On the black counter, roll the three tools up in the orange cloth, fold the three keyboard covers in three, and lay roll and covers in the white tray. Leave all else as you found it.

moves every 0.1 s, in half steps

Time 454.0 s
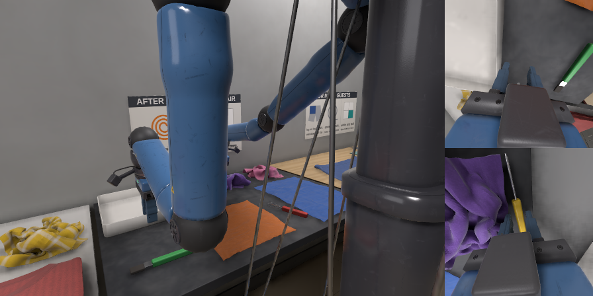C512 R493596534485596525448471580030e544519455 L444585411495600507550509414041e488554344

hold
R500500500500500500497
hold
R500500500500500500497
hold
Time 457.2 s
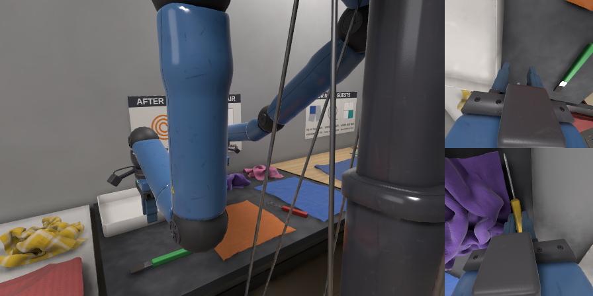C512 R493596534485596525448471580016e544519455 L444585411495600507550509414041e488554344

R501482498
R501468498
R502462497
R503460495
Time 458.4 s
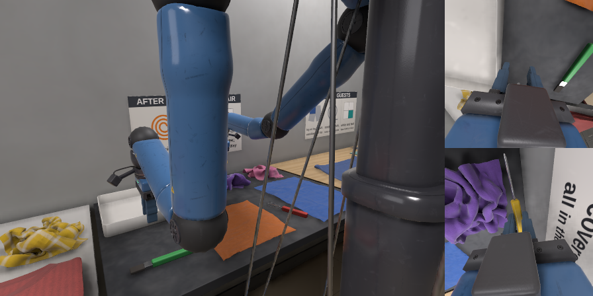C512 R493578532485596525448471580016e546524451 L444585411495600507550509414041e488554344

hold
hold
R500490500e500492500 L500490500e501492498
R500476500e500476500 L500474500e501476498
R500460500e500462500 L500460500e500462500
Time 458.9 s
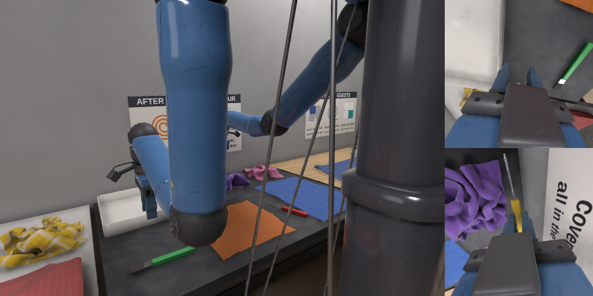C512 R493575533485596525448471580016e546522451 L444581411495600507550509414041e488552344

R501450498e500458500 L501452498e499458502
R501448498e500458500 L501450498e499458502
R501454498e500458500 L500452500e499458502
R500456500e500458500 L500456500e500458500
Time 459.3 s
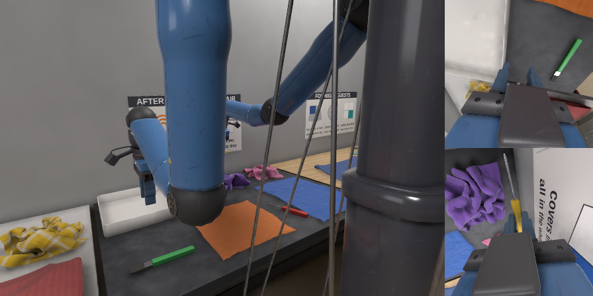C512 R493564532485596525448471580016e546513451 L444570411495600507550509414041e488542344

R500460500e500458500 L500460500e501460498
R500464500e500460500 L500464500e502460497
R500474500e500462500 L500476500e503462495
hold
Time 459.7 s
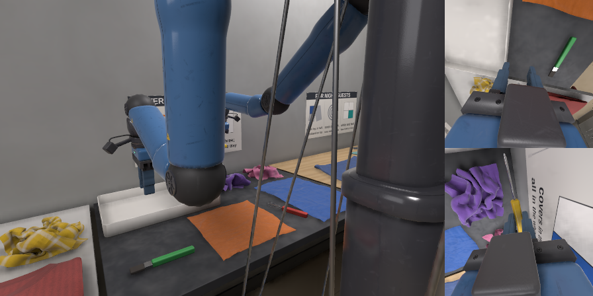C512 R493557532485596525448471580016e546503451 L444564411495600507550509414041e488533344

hold
hold
hold
L500498500
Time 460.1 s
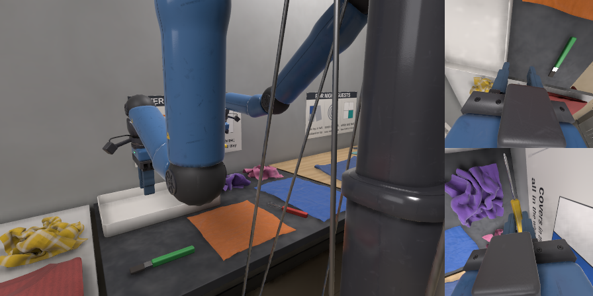C512 R493557533485596525448471580016e546503451 L444564411495600507550509414041e488533344

B498500500
B489499500
B474498500
B459496500
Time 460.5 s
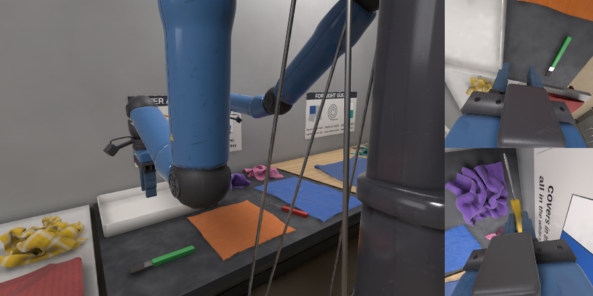C512 R497559528486596524448472580016e549503447 L447565406496600507550508414041e491533340

B450495501
B449495501
B454496500
B466497500
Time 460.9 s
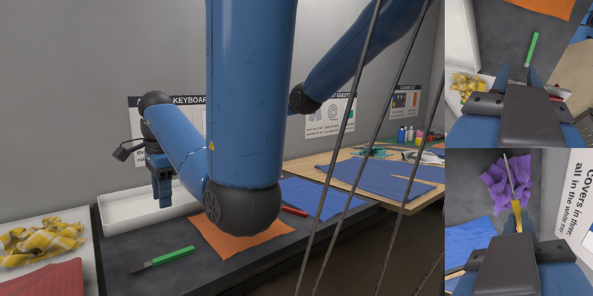C512 R511556507484595526448470580016e562503429 L462563386495600508550510414041e504533322

B483498500
hold
hold
hold
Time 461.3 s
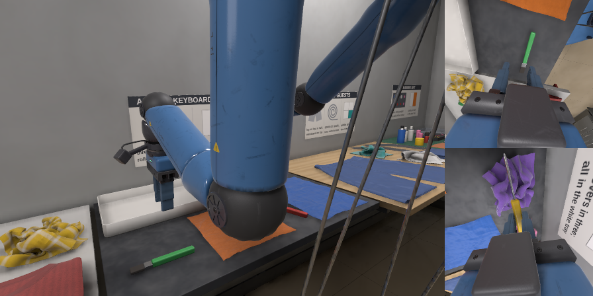C512 R511558508485596525448471580016e564503426 L462564386496600507550508414041e506533318

hold
hold
hold
hold
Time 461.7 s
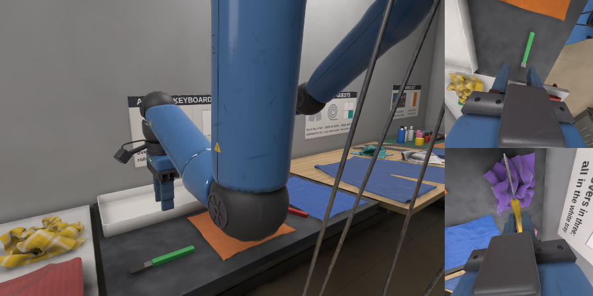C512 R512557506485596525448470580016e564503426 L463564385495600508550509414041e506533318

hold
hold
R499502502
R503500495 L501500498500500500496
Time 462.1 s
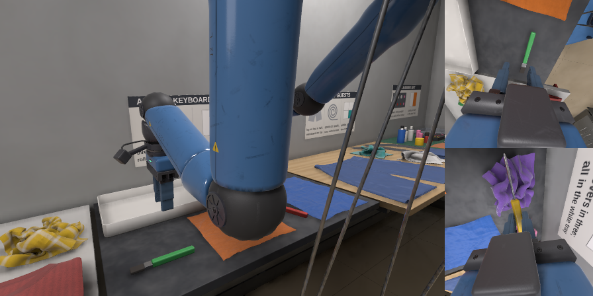C512 R511558507485596525448471580016e564503426 L462564386496600507550509414041e506533318

R510500487500500500500 L503504495
R520506474497500498500 L503510495
R528514463495502497500 L502518497498500499500
R534520453493502496500 L502526497497502498500
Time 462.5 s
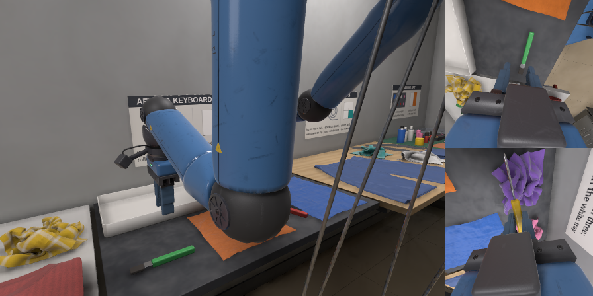C512 R516560500487596523448474581016e567508422 L463567385496600506550507414037e507533318

R542524444491502495500 L500530496497502498500
R545524438491502495500 L501530494
R546524437491502495500 L504532493497500498500
R549524436491502495500 L504532493
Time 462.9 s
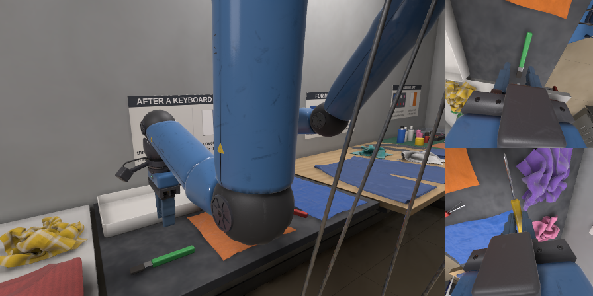C512 R526565487490598517448481583016e574517412 L463575384498600504550504413037e508533316

R548526438491502495500 L504532493497502498500
R546526437491502495500 L502532492
R545524438491502495500 L501532494497500498500
R545524438490502497500 L503532495
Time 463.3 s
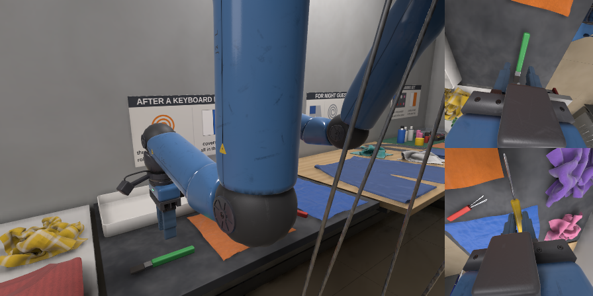C512 R537571473494599511449488585016e581525401 L464582382499600501549502413037e508533315

R545524438490502497500 L503532495498502499500
R542524439491502495500 L503532495498502499500
R539522442493502496500 L502532497498500499500
R535522444493500496500 L501532498
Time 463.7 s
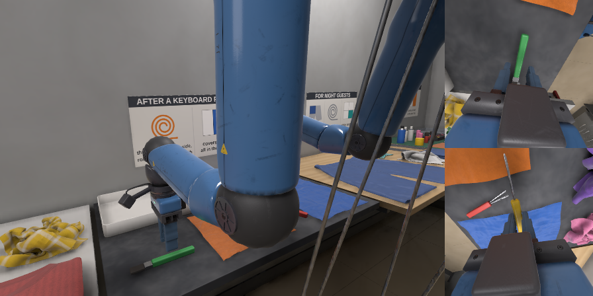C512 R546576460497600505450494587016e588529391 L464590381500600500549500413037e509533315

R531522446493500496500 L500532500
R528518452495500497500 L500530500
R524516459495500497500 L500528500
R519512467 L500520500
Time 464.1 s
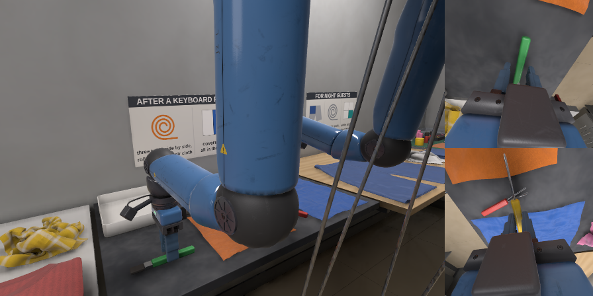C512 R552580449499600501450499587016e593532382 L464596381500600500549500413037e508533315

R513508478497500498500 L500514500
R507504488
L500502500
hold
R500500500
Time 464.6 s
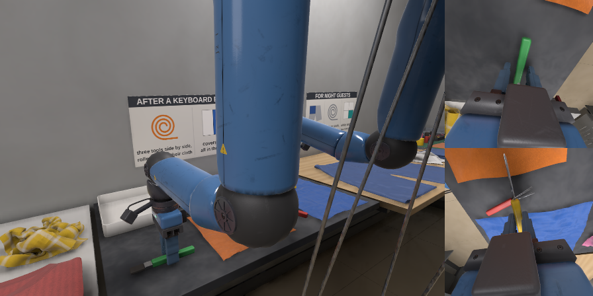C512 R553581447500600500450500587016e595532380 L464598381500600500549500413037e508533315

hold
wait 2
R501500498 L501498498
hold
R501498498
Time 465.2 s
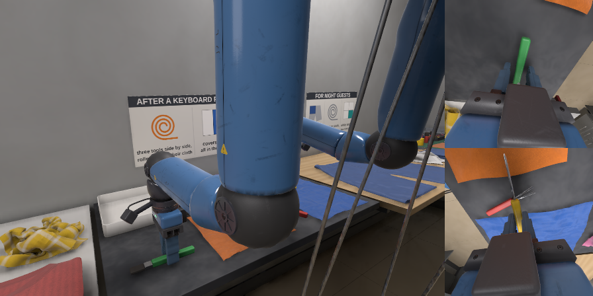C512 R553581447500600500450500587016e595532380 L464597381500600500549500413037e509533315

hold
hold
L500500500500500500497
hold
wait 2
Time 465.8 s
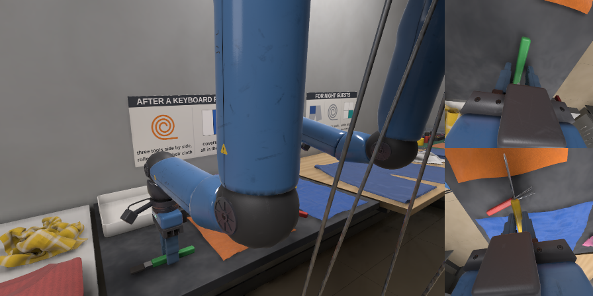C512 R553581447500600500450500587016e595532380 L464598381500600500549500413034e509533315

L500500500500500500497
hold
L500498500500500500497
hold
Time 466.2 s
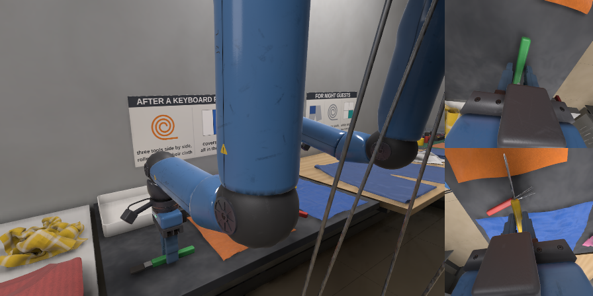C512 R553581447500600500450500587016e595532380 L464597381500600500549500413027e509533315

L500500500500500500497
hold
L500500500500500500497
hold
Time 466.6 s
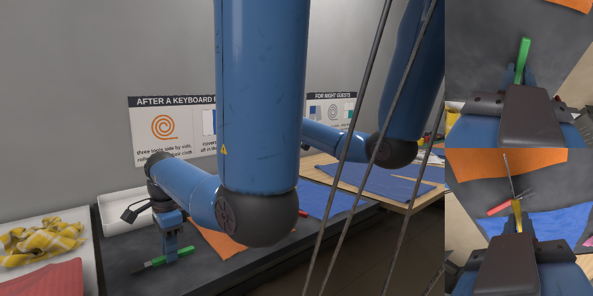C512 R553581447500600500450500587016e595532380 L464598381500600500549500413021e509533315

L501500498500500500497
hold
L500498500500500500497
hold
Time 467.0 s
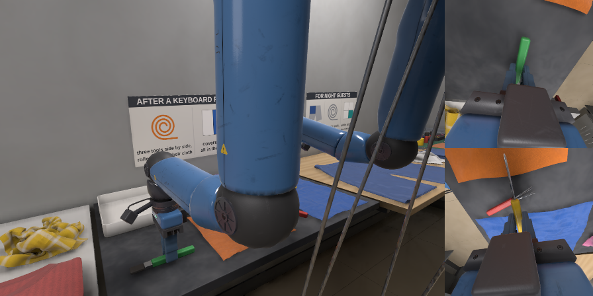C512 R553581447500600500450500587016e595532380 L464597381500600500549500413016e509533315

L500500500500500500497
hold
L500500500500500500497
L500498500500500500497
L500498500500500500497
L500500500500500500497
L500500500500500500497
L500498500500500500497
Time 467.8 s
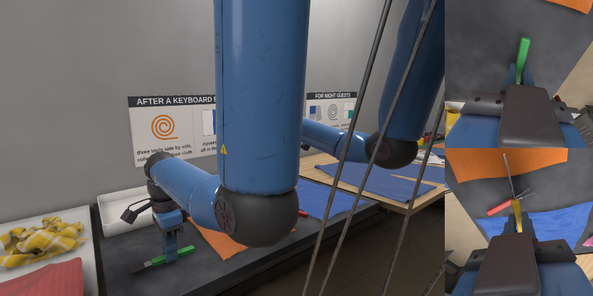C512 R553581447500600500450500587016e595532380 L464598381500600500549500413015e509533315

L502490501500500500497
L502482504500500500497
L508472509500500500497
L514464520500500500497
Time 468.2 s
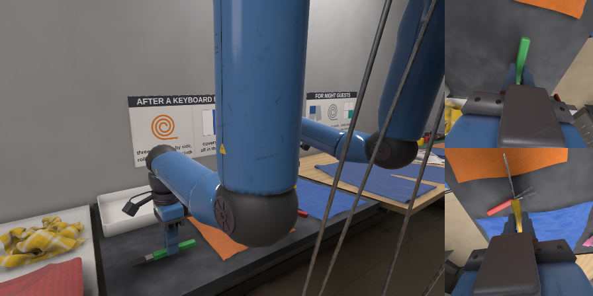C512 R553581447500600500450500587016e595532380 L466593383500600500549500413015e508533315

L527468529500500500497
L536476537500500500497
L546486545500500500497
L551494551500500500497
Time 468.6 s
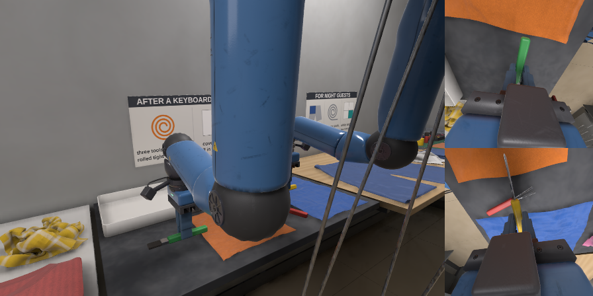C512 R553581447500600500450500587016e595532380 L474588392500600500549500413015e507533318

L553500552500498500497
L553502552501498498497
L553502552501500498497
L553500552501500498497
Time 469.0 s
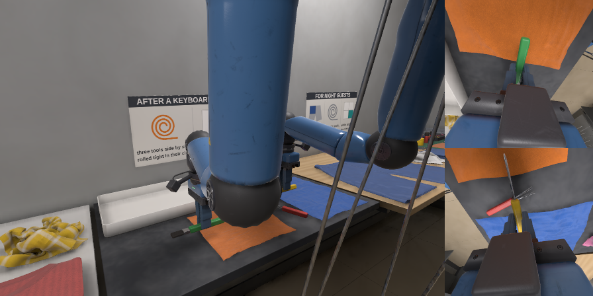C512 R553581447500600500450500587016e595532380 L486589403500600500549500413015e506532325

L553500552500500500497
L553500552500500500497
R500500500 L553500552501500498497
L551502551501500498497
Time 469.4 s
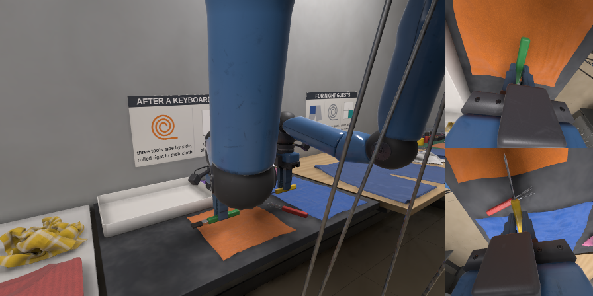C512 R553581447500600500450500587016e595532380 L498589415500600500549500413015e506531334

L550502550500498500497
L546504545500498500497
L537508536501500498497
L527512525501500498497
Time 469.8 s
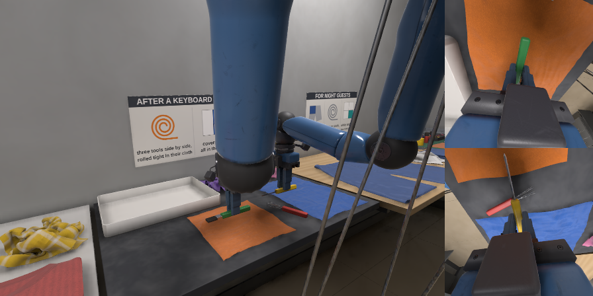C512 R553581447500600500450500587016e595532380 L507591424500600500550500413015e508528344

L517516515500500500497
L510520506500500500497
L505520503502500501497
L503518502503500499497
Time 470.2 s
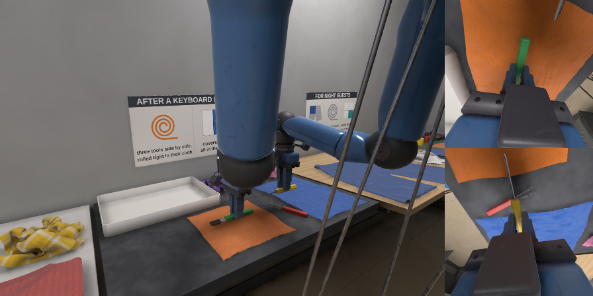C512 R553581447500600500450500587016e595532380 L509595426500600500550500414015e509527347

L503512499501500498497
L500508500500500500497
L500504500500500500497
L500500500500500500497
L500498500500500500497
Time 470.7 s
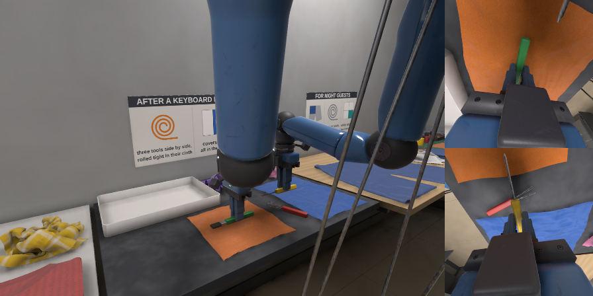C512 R553581447500600500450500587016e595532380 L510597426500600500550500414015e509527347

L500498500500500500497
L500500500500500500515
hold
hold
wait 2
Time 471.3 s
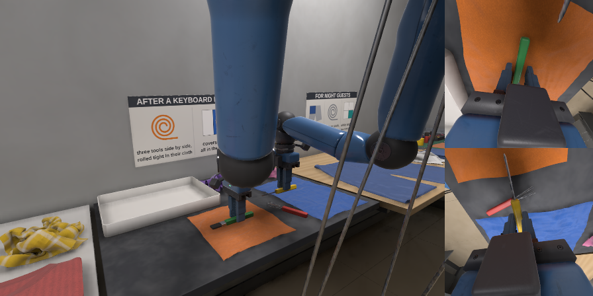C512 R553581447500600500450500587016e595532380 L510597426500600500550500414030e509527347

hold
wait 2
L501490498
L499480497
L491468495
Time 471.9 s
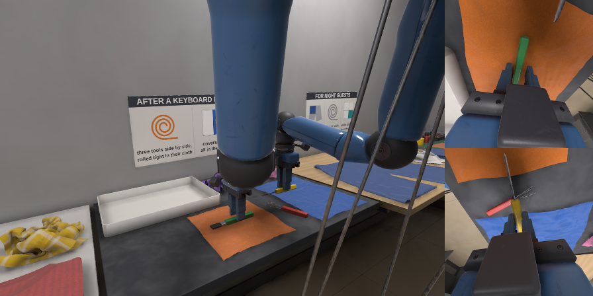C512 R553581447500600500450500587016e595532380 L510595426500600500550500414030e509527346

L482460494
L468460491
L452464486
L437474482
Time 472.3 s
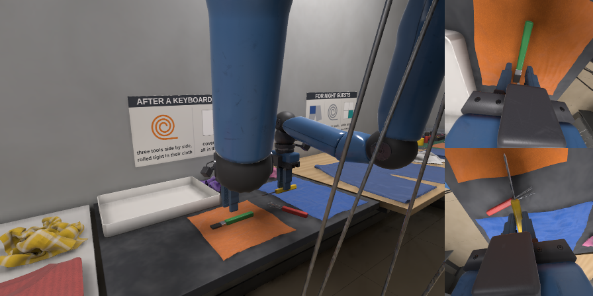C512 R553581447500600500450500587016e595532380 L503586424500600500550500414030e507528344

L429484479
L427486478
L425486477
L425486477
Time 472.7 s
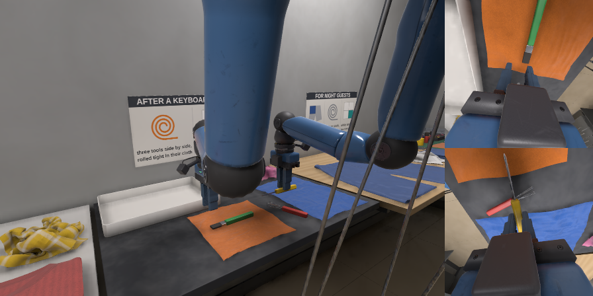C512 R553581447500600500450500587016e595532380 L486583419500600500550500414030e503529341

L427486478
L435488481
L445490484
L460492489
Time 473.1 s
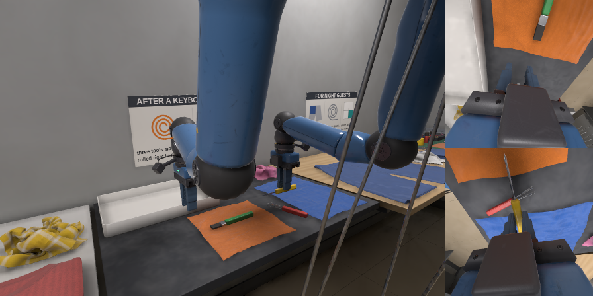C512 R553581447500600500450500587016e595532380 L472580415501600500550500414030e499529340

L476494493
L488498497
hold
hold
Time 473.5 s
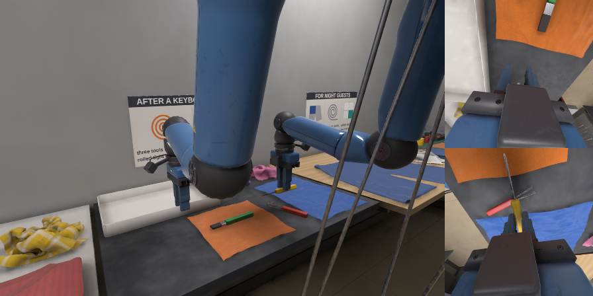C512 R553581447500600500450500587016e595532380 L468580414500600500550500414030e498529340

hold
R493500496
R485502489
R475504483
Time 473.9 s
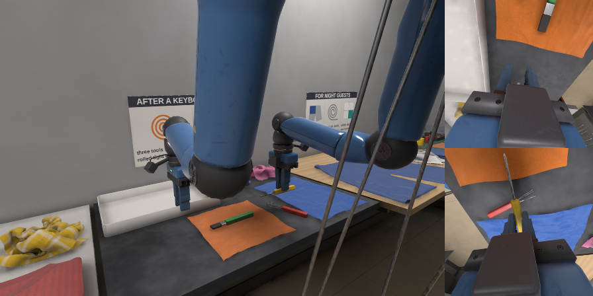C512 R551581446500600500450500587016e595532380 L468580414500600500550500414030e498529340

R466506475
R455508469
R448508465
R447508464
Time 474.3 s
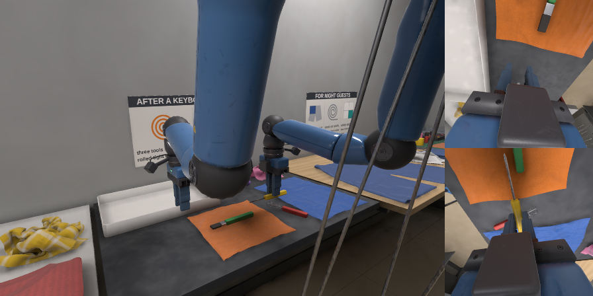C512 R541583439500600500450500587016e593532379 L468580414500600500550500414030e498529340

R447510464
R447510464
R447508464
R447508464
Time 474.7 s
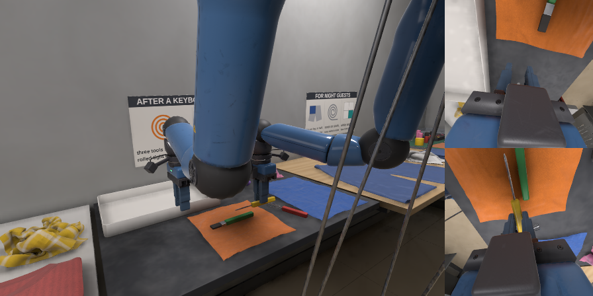C512 R529585431500600500450500587016e590532379 L468580414500600500550500414030e498529340

R448508465
R448508465
R450510466
R459512471
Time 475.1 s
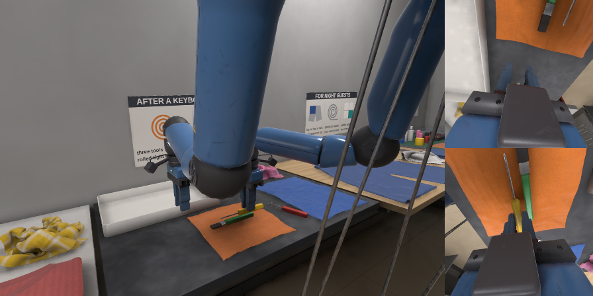C512 R517588423500600500450500587016e585531380 L468580414500600500550500414030e498529340

R466512478
R480516486
R491518492
R497518498
